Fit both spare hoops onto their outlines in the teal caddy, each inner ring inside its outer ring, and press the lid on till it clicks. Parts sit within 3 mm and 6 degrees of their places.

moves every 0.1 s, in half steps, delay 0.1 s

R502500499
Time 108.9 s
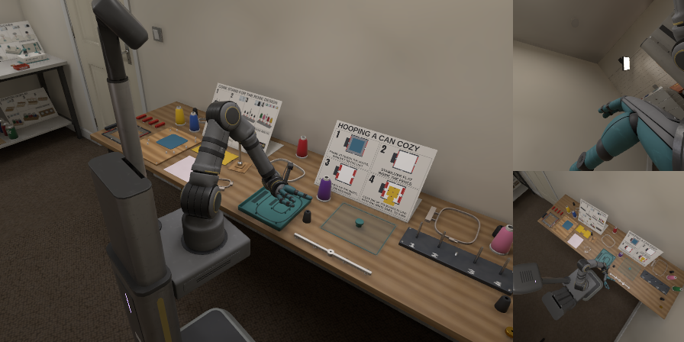C533 R537662462576493435437463431081t513490603i518589604m503590605e477612501

R502494499
R502480499e500482500
R502462499e499462498
R500444500e498446496
R500436500e497438493
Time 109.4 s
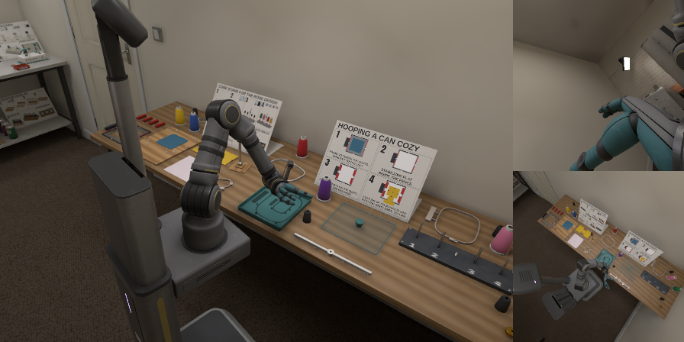C533 R537659462576493435437463431081t513490603i518589604m503590605e477609500

R500438500e497440495
R502444499e500444500
R502458499e504454509
Re504472509
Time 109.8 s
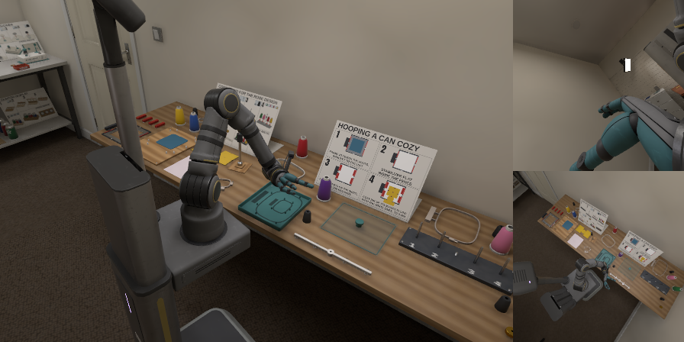C533 R537650462576493435437463431081t513490603i518589604m503590605e477600499

hold
R502496499
hold
hold
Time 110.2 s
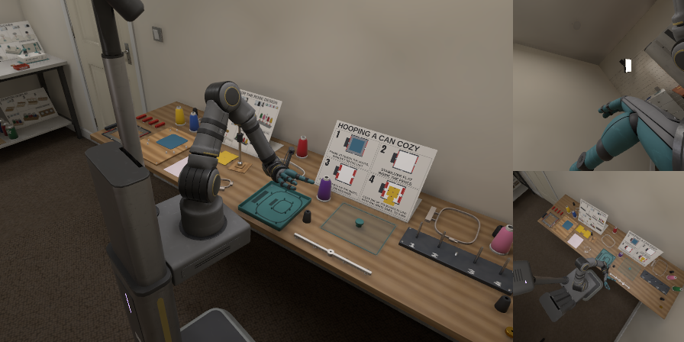C533 R537647462576493435437463431081t513490603i518589604m503590605e477596501

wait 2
Rt500498500i500502499m500501500
Rt500493497i500509496m500505498
Rt498486492i500515491m500512493
Rt500483489i500518488m500516489
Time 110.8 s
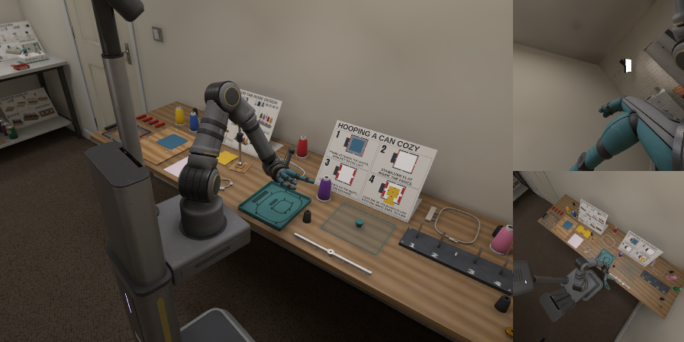C533 R537646462576493435437463431081t512486602i518593603m503592604e477596501

Rt499486489i500514488m500516488
Rm500510492
Rt499496496i500505494m500506495
Rt501498498m500502498
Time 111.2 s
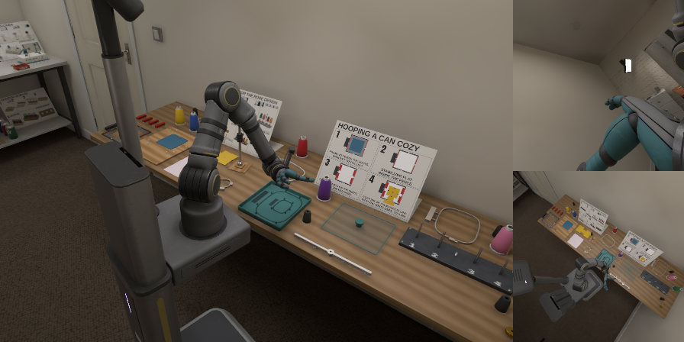C533 R537646462576493435437464431081t511470590i518608591m503609592e477596501

Ri500501499
B501497501
B503490503
B507482505
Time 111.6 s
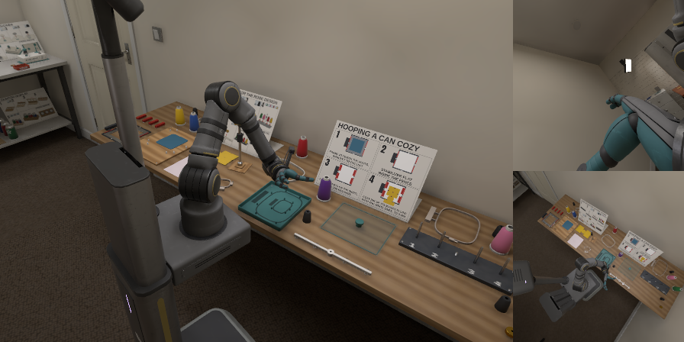C533 R537646462576493435437464431081t512469589i518610590m503611591e478596500

B510473507
B514464510
B516456513
B519450514
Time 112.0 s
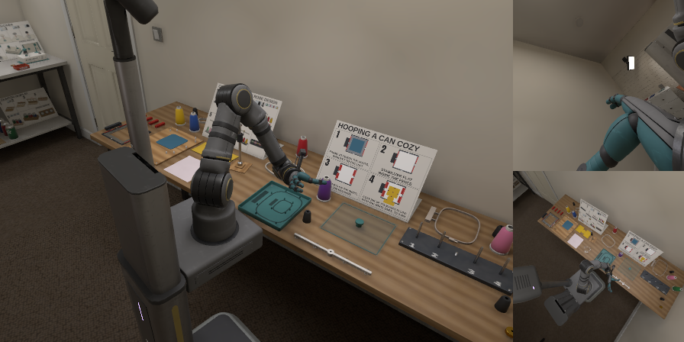C533 R549646458577493437439464430081t512469589i518610590m503611591e487596495

B521445516
B523440517
B524436518
B525434519
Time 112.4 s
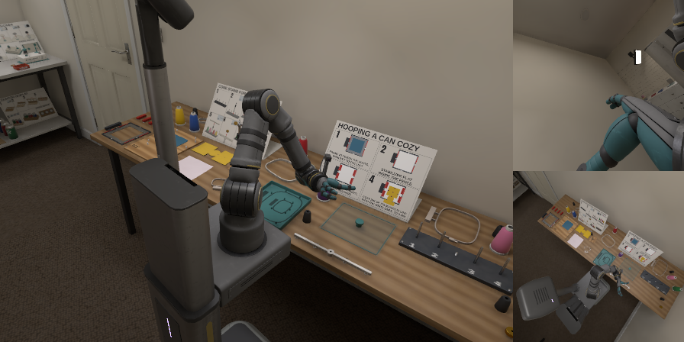C533 R571646451580493441442464427081t512469589i518610590m503611591e506596485

B525433519
B525434519
B525436518
B524438517
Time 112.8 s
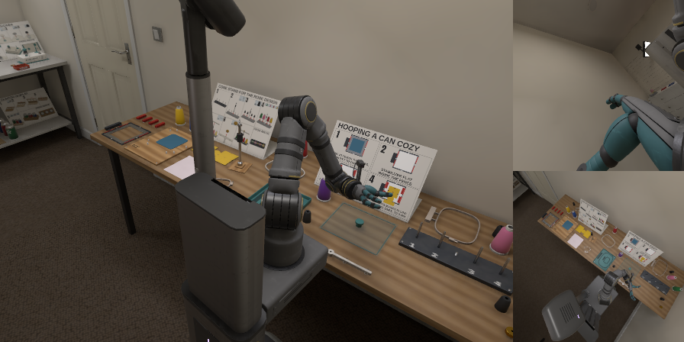C533 R598646443583493445447464424081t512469589i518610590m503611591e530596474

B522442516
B520448515
B517454513
B514461511
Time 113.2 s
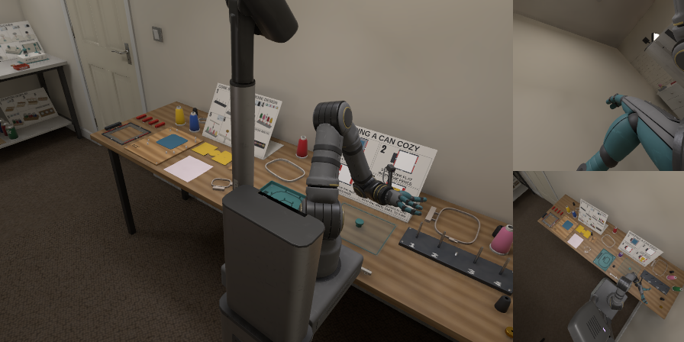C533 R620646438586493449450464421081t512469589i518610590m503611591e552596466

B511469509
B509478507
B505487504
hold
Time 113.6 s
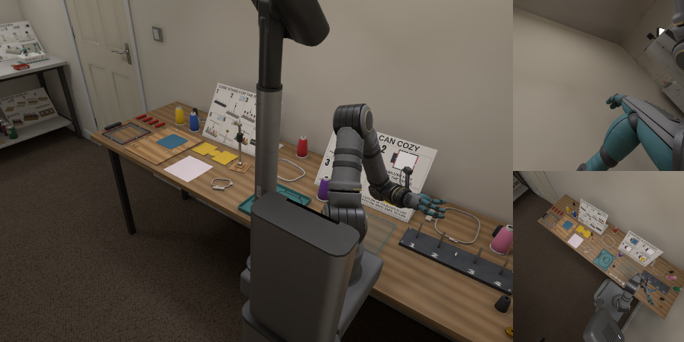C533 R632646436587493451452463420081t512469589i518610590m503611591e565596462

hold
hold
hold
hold
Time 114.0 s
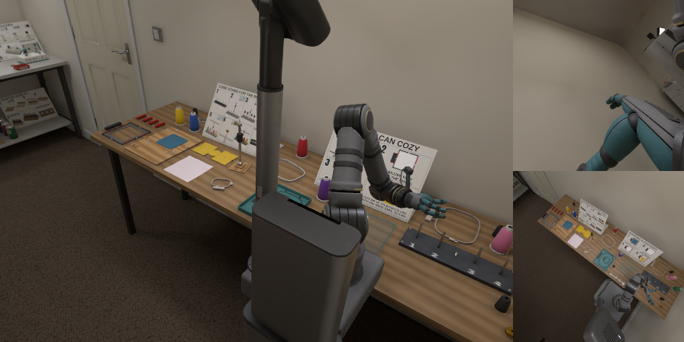C533 R632646436587493451452463420081t512469589i518610590m503611591e566596461

hold
R503500501509498505500t500501501i500499501m500499501
R504500505519498509500t500504504i500495504m500495504
R507498510535498513500
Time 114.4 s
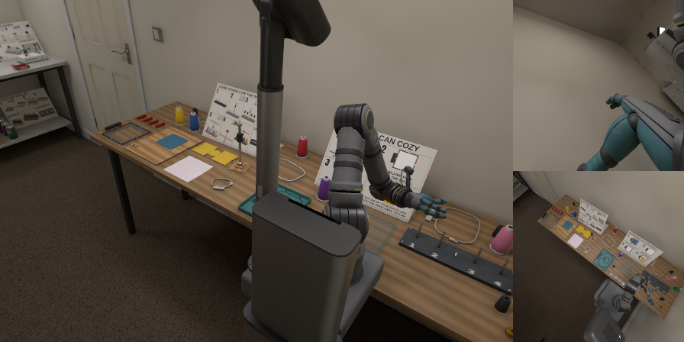C533 R632646436587495451453465419081t512469590i518609590m503610591e566596461

R511500515547498516500t500504503i500496504m500495504
R515500524561500518500t500503502i500496504m500495504
R520502528573502519500i500496503
R523502536582506519500t500502502
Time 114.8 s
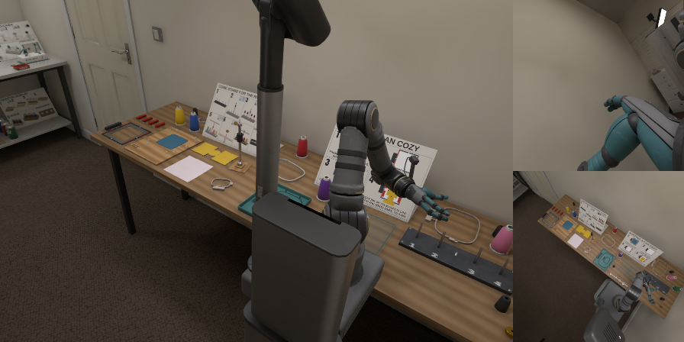C533 R634647439587515453455483412081t512474594i518604595m503604597e565590452

R527504538586512519500t500502502
R528506542585516518500t500500499i500498501m500499500
R532508545585522518500t500504502i500495502m500497501
R533510547585526516500t500501500i500501500m501500500
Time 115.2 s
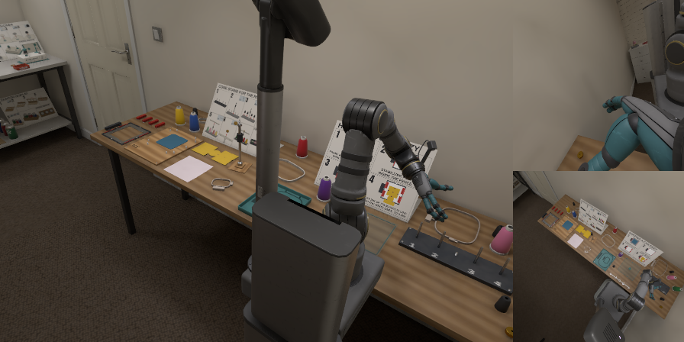C533 R637649445581544461449519416081t512475595i518601597m503602598e566584440

R536512549585530516500t500503502i500499501m500499501
R537514551582534515500t500507504i500496502m500498501
R540516552581538513500t500511505i500491503m500496501
R541518556578544512500t500498498i500503498m500502499
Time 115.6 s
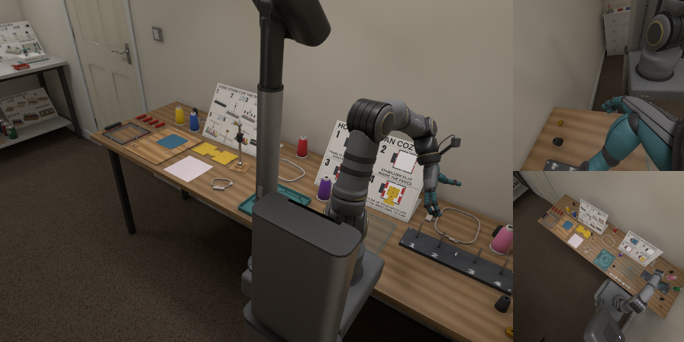C533 R642652453571566473434548442081t512481598i518597599m504600599e568584437

R544520557577548513500t500494497i500506497
R546524560574552512500
R548528561571554511500
R549532563567558511500
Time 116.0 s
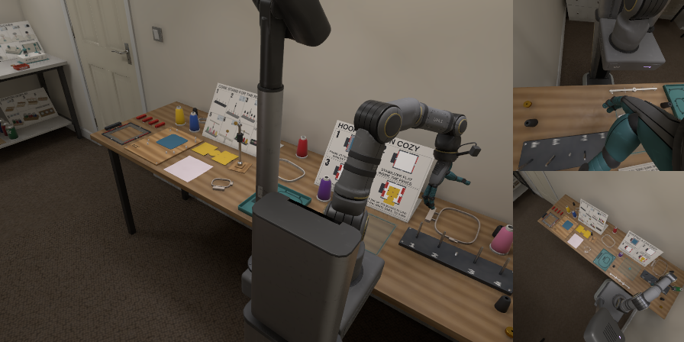C533 R648656463560579486420558485081t512478596i518601597m504602598e573585440

R550534565565560512500
R553536566562564511500
R554540568561566511500
R554544569556568511500
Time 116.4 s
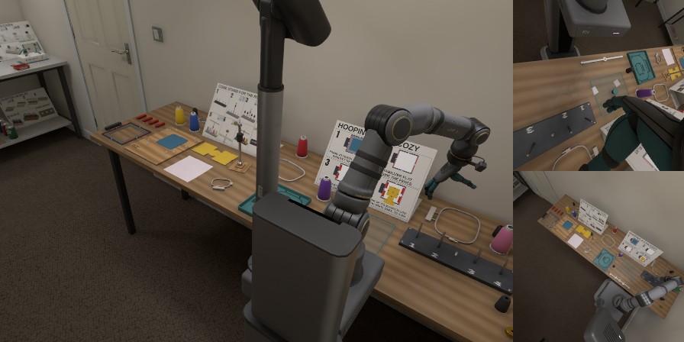C533 R656661473553585496420551532081t512477596i518601596m504602598e581589443

R556548573553570510500e545534521
R557554575550572512500e542536524
R558558577545574512500
R558564577542574514500
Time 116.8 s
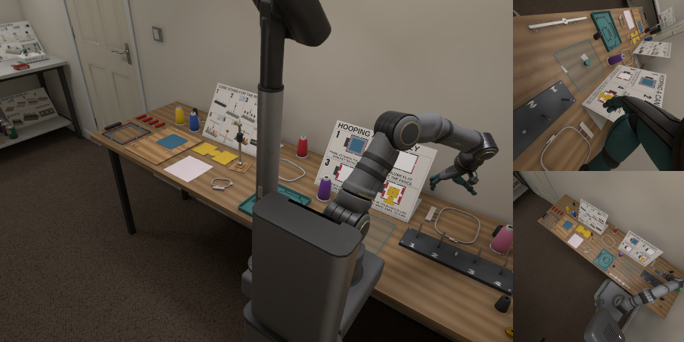C533 R665669485547588502438531572081t512477596i518601596m504602598e589594446

R561568578538574515500
R561576578534574517500
R561582580532576521500
R559592579526574523500
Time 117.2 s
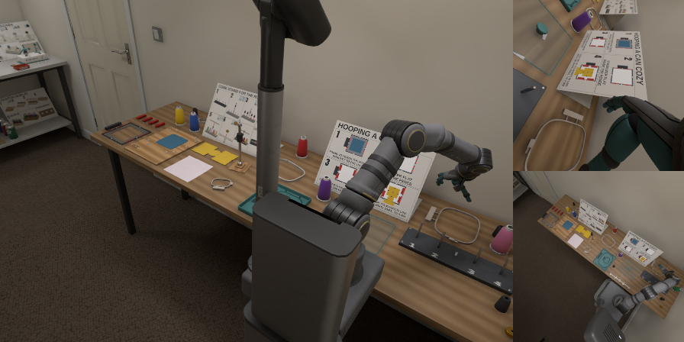C533 R675679498540591502471510595081t512477596i518601596m504602598e596602451

R556598578521574526500
R551606576516572525500
R539612574513572527500
R521612574511574524500
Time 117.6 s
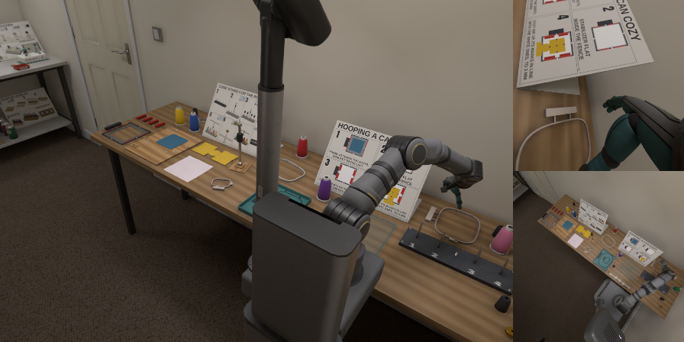C533 R684694510527596499511498599081t512477596i518601596m504602598e603616457

R506610570509574520500
R495602560507566515500
R489592547504552509500
R489572529503532505500
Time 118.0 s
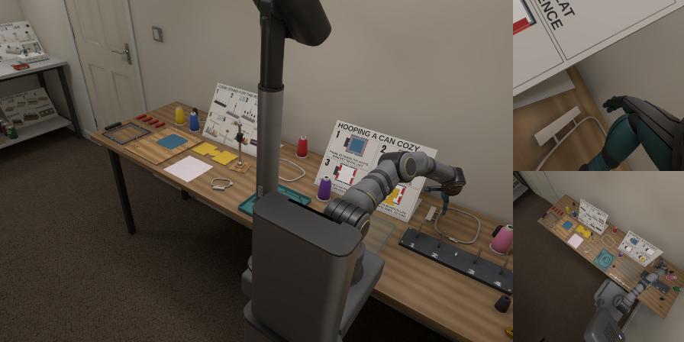C533 R685711520515599495548497588081t512477596i518601596m504602598e604633465

R492552515501518502500
R496530506
hold
hold
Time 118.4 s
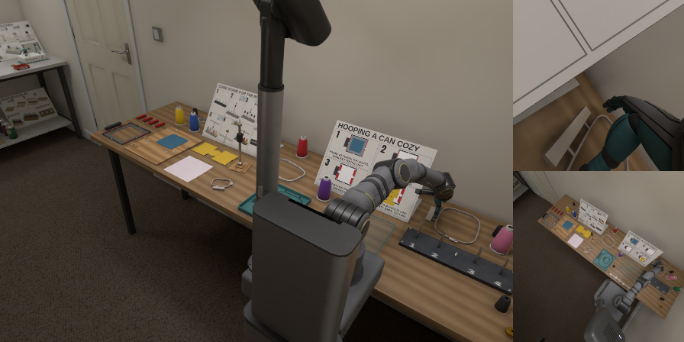C533 R684719523513599494558498582081t512477596i518601596m504602598e602642468

hold
hold
R490504502499500503500
R478512506
R469522510499502503500
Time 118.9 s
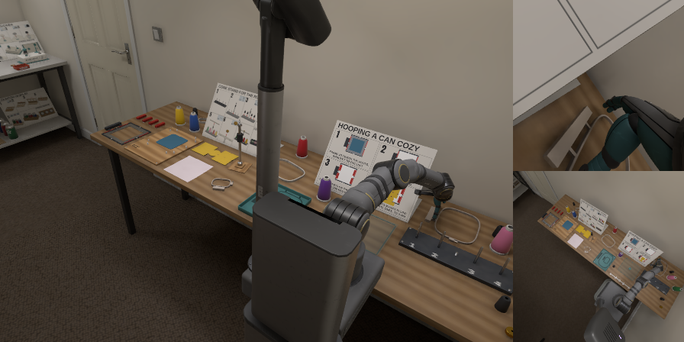C533 R684720523513599494558498582081t512477596i518601596m504602598e602642468

R467530511
R476534509
R486534504e494522507
R496526500
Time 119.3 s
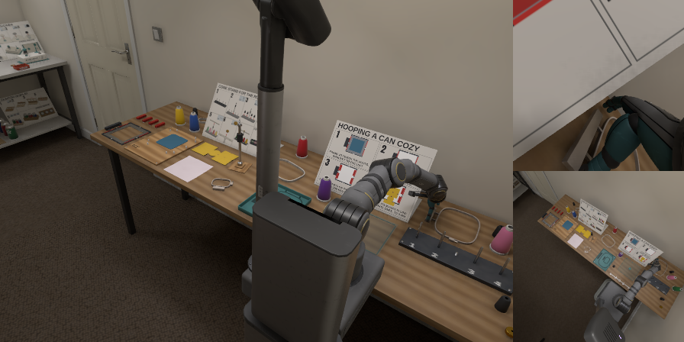C533 R679724525512599493558499581081t512477596i518601596m504602598e600642470

R500516500
hold
R500504500
hold
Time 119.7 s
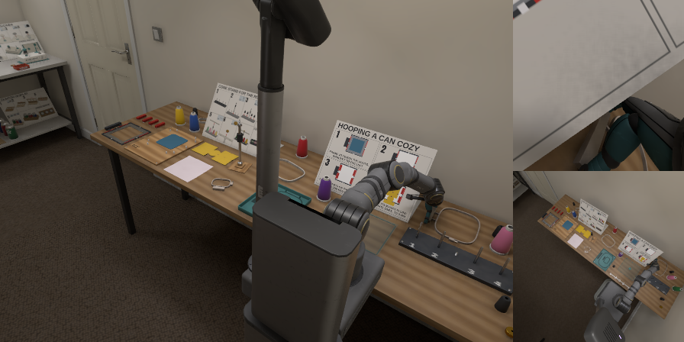C533 R678727525512599493558499581081t512477596i518601596m504602598e600645470

hold
hold
Rt500502502i500498502m500498502
Rt500505503i500496503m500495503
Ri500495503m500495503
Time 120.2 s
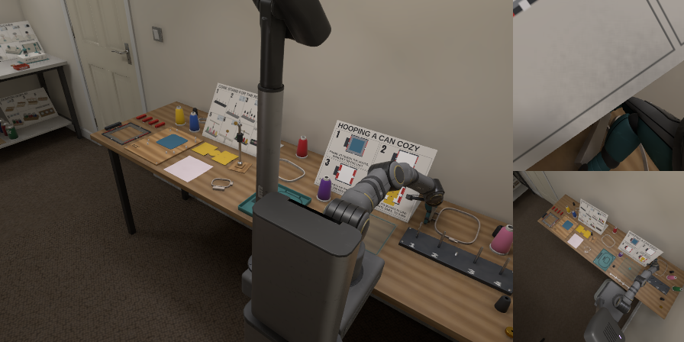C533 R678728525512599493559499581081t512478597i518601597m504601598e600645470

Rt500505502i500494503m500495503
Ri501500500m500495503
Ri500501499m500495503
Rt501500500i500502499m500494503
Rt501497498m500493503
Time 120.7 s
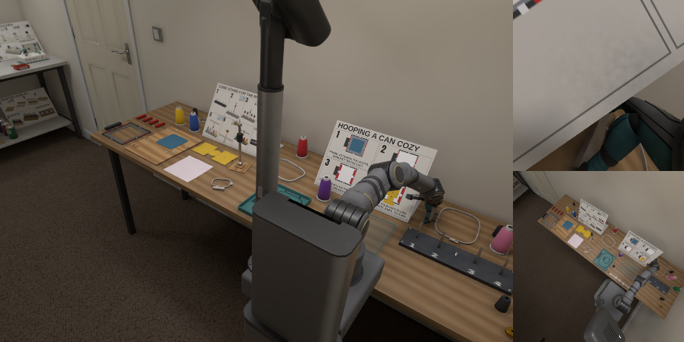C533 R678727525512599493558498581081t512482599i518598599m504598602e600645470

Rm500493503
Rm500492503
hold
Rm500492502
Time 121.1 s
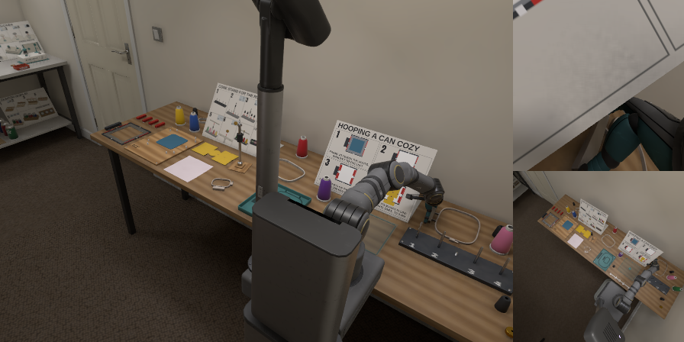C533 R679727526513599494558498581081t513479597i518599599m504596603e600645470

Rm500492502
Rm500492502
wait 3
Ri500499500m500497500
Rt500510504i500492503m500493501
Rt500521507i499485505m500488502
Rt501528507i499481505m500485502
Rt501525506m500485502
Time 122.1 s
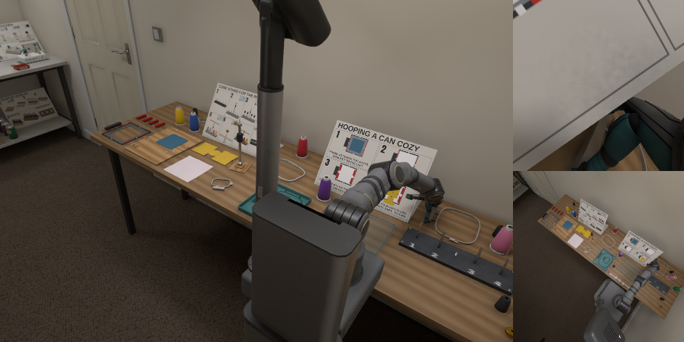C533 R679727526512599494558498581081t513485600i518593601m503594603e600645470

Rt501525505i499483504m501485502
hold
hold
Rm501485502
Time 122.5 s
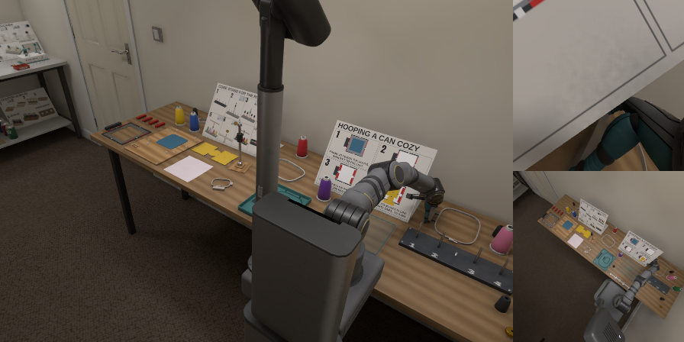C533 R678727525512599493558498581081t514486601i518593601m503593603e600645470

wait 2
Rt499524504m501486502
Rm501485502
hold
Ri499482505
hold
Rm501484502
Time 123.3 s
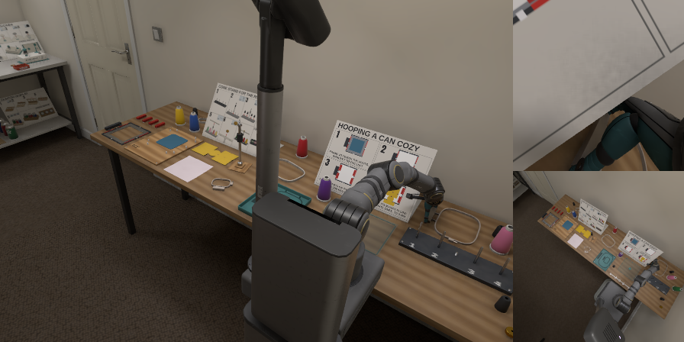C533 R678727525511599493558499581081t513488602i519590602m502595603e600645470

Rt499521503i498492501m503481502
hold
hold
R501492497
R501470497
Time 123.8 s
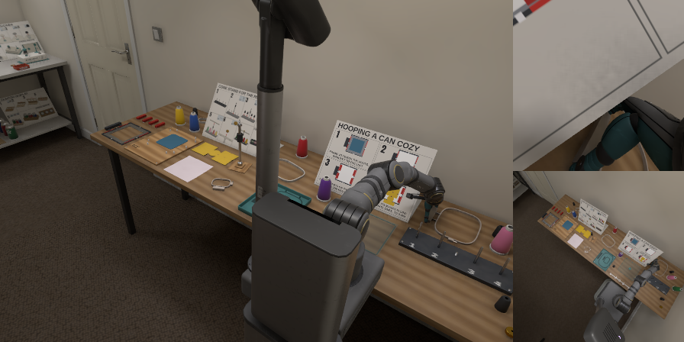C533 R678726525512599493559499581081t514490603i519586603m501597603e600645470

R506440495502502499500
R511410490502506499500i498496501
R518384476502514499500m503478503
R517368466501520497500t497517502
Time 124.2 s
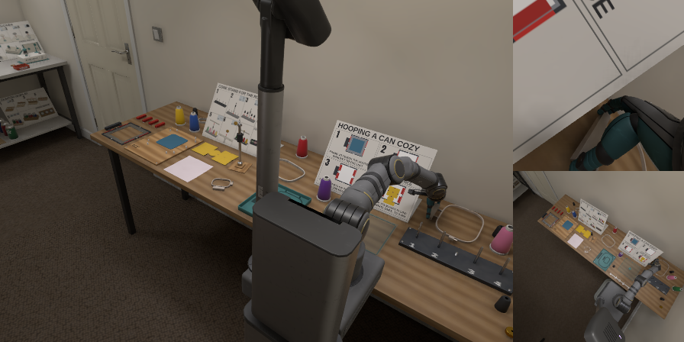C533 R679719525512599494559498580081t515492604i518583604m501598602e599639470

R498356463503528496500e441402510
R470352468503534496500
R435358473504540498500i499499500
R408370477505544497500
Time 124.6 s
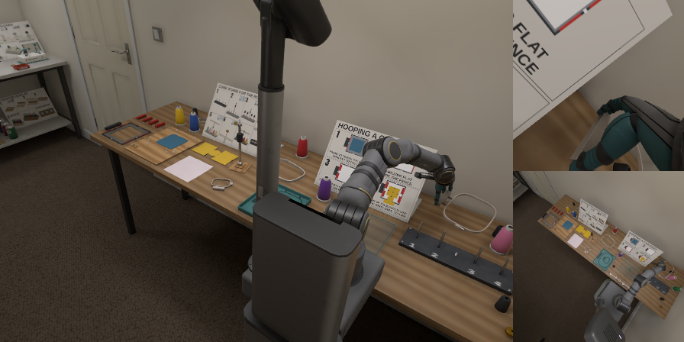C533 R679698520512599493569496572081t514491603i518582604m501598602e591624472

R381392482505544497500
R364410488505542497500
R351432497503536496500e324482505
R343448505501530497500e323506499
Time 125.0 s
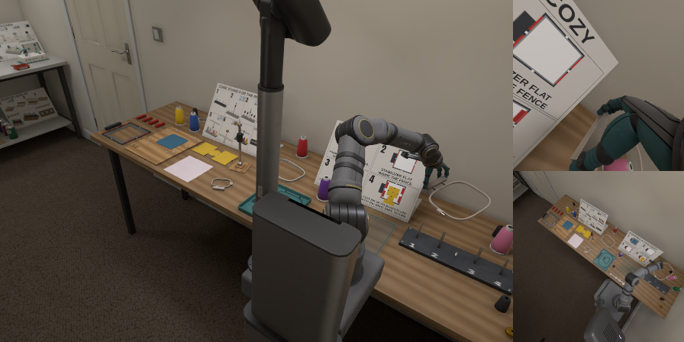C533 R663680517512599494584493554081t514492603i518583604m501598602e568610473

R337462514501524497500
R336474521499518498500
R335484529
R336492532
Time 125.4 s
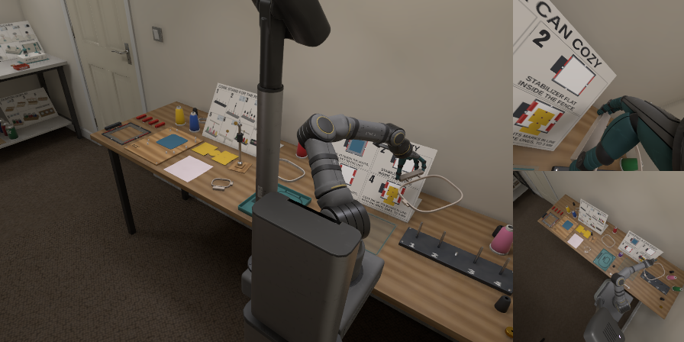C533 R638673518513599493591491541081t514492603i518583604m501598602e542611472

R336500537497500499500e380548456
R337504539497496499500
R337510543496492497500
R338514545497490499500
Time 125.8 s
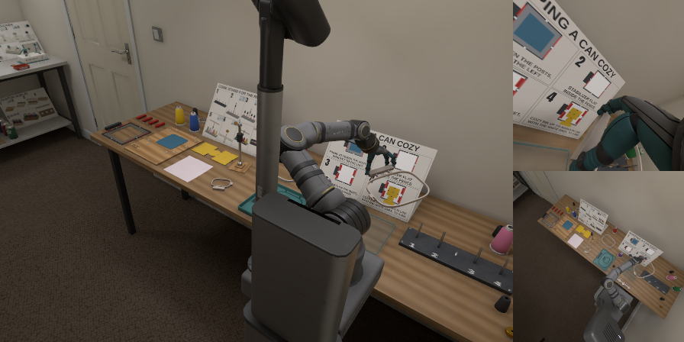C533 R612672524513599493591491540081t514492603i518583604m501598602e522618466

R339520547496488500500
R340524546496486500500
R343528547496484500500e453546465
R344532549496482500500
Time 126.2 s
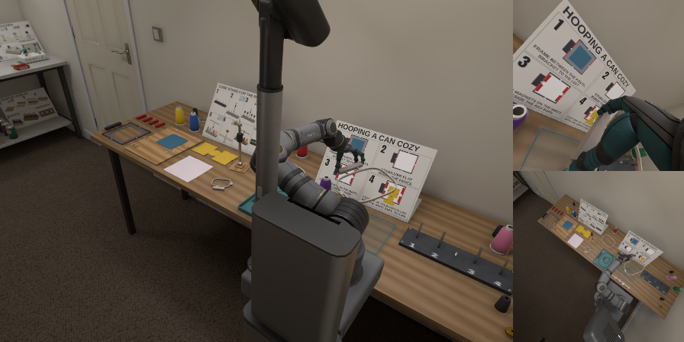C533 R586675531514599492589491545081t514492603i518583604m501598602e510625458

R347536550495480503500
R347542550495480503500
R349546550495480503500
R351552550496478502500e491546504
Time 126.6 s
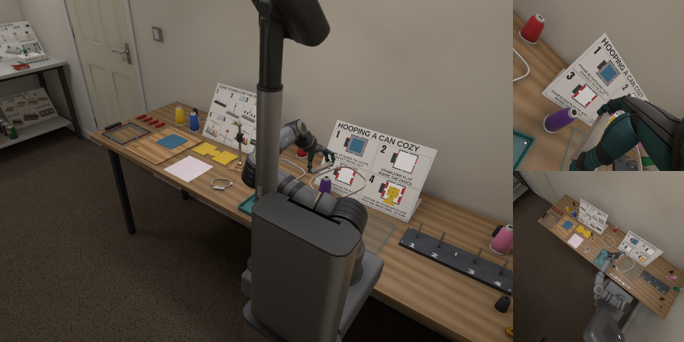C533 R561681539515598490584492554081t514492603i518583604m501598602e505631454

R354558551496478502500
R356568547495478503500
R359576544495476503500
R363582537495474503500
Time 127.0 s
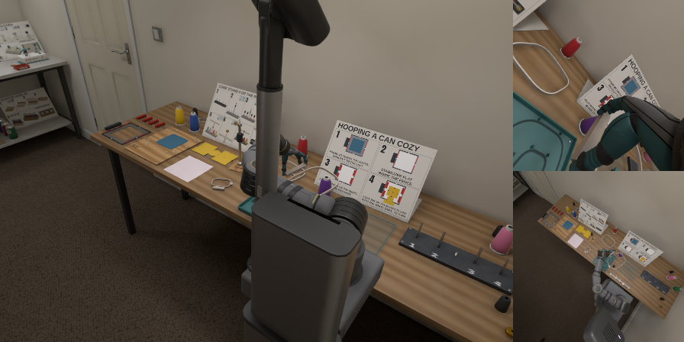C533 R537690547516598490577494564081t514492603i518583604m501598602e504639455

R370590525495472503500
R380596512495472503500
R403594501495478503500
R431586495497484504500
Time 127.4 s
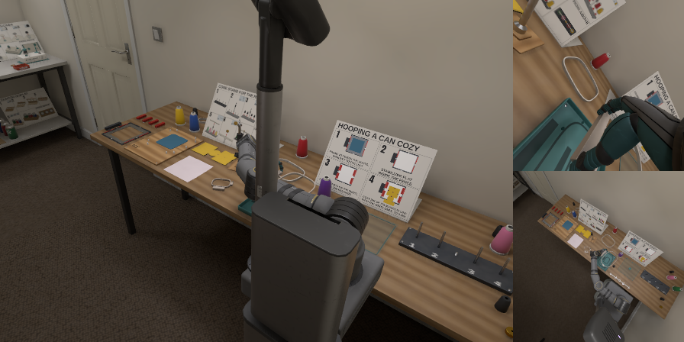C533 R515704552517598489567497574081t514492603i518583604m501598602e507647460

R462566494
R482548495499494503500
hold
R500512500
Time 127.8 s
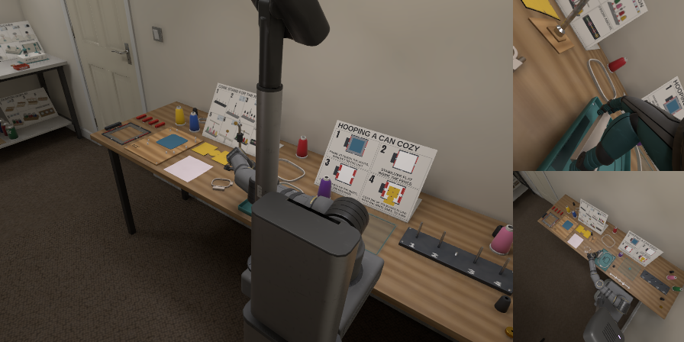C533 R506716551517598489561498579081t514492603i518583604m501598602e509653461

hold
hold
R502498499
hold
hold
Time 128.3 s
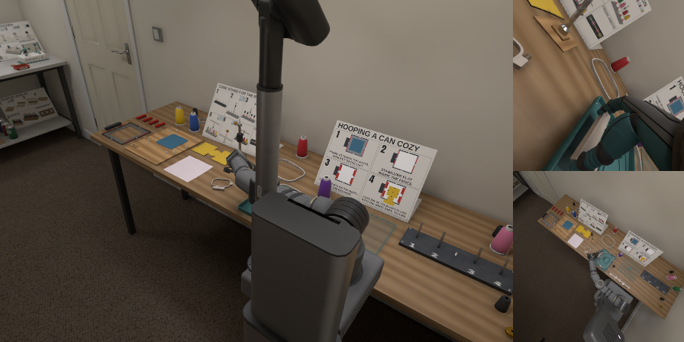C533 R506717551517598489561499579081t514492603i518583604m501598602e509654462

hold
hold
R504496500
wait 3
Ri500501501
Ri501515495
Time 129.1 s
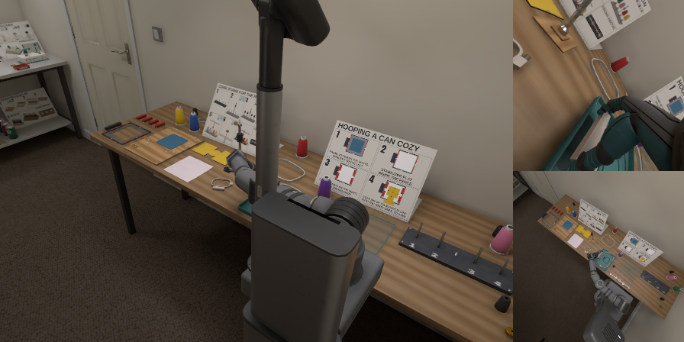C533 R506717551517598489561499579081t514492603i518583604m501598602e509653461

Ri502515495
Ri502513495
Ri504513493
Ri502510494
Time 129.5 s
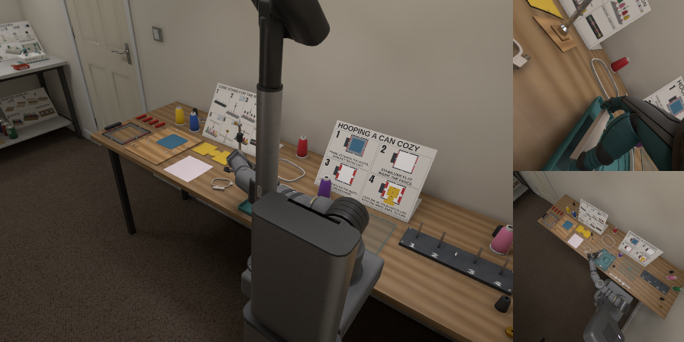C533 R506717551517598489561499579081t514492603i521598599m503598602e509653461

Ri501509494
Rt498518502i500508493
Ri500508493
hold
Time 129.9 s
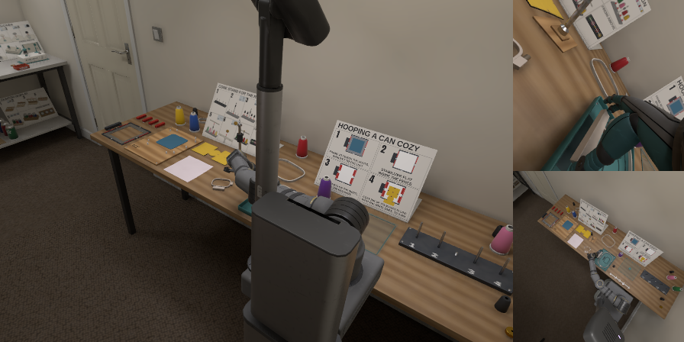C533 R506717551517598489561499579081t514490603i523610591m503597603e509653461

hold
hold
R501502497504500505500e490504487
R503506496508498512500e479500474
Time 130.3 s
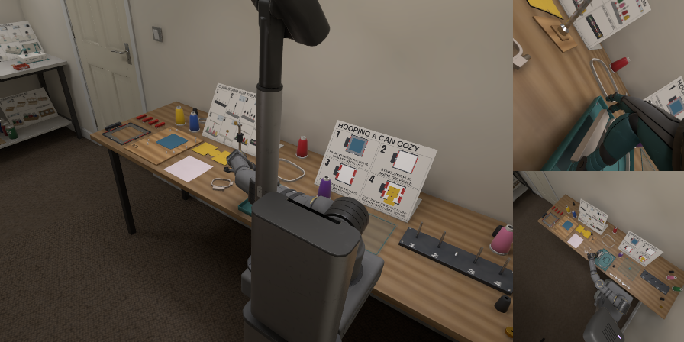C533 R506717551517598489561499579081t514490602i523614587m503597603e509653461

R504512494513496518500
R505516496517496523500
R506520495517496523500
R506520495517496523500
